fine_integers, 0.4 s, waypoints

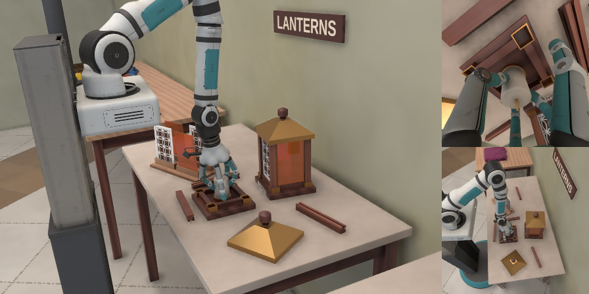R 370 104 82, 15 3 -99, 98 10 15, 45, tips 0 -30 146, 90 -29 145, 18 25 146, -18 25 146, -89 -29 145. Base. Camera 14 -1200 730, 25 90 -36, 95 -30 -7
36988,10395,8210,20444,22634,1877,4547,0,-3016,14575,8979,-2941,14475,1792,2508,14612,-1820,2538,14601,-8910,-2915,14541,0,0,0

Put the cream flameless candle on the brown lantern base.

36994,10404,8328,20443,22638,1872,4625,0,-3114,14574,9054,-2936,14484,1799,2625,14622,-1834,2656,14619,-8899,-2920,14548,-1,-1,0
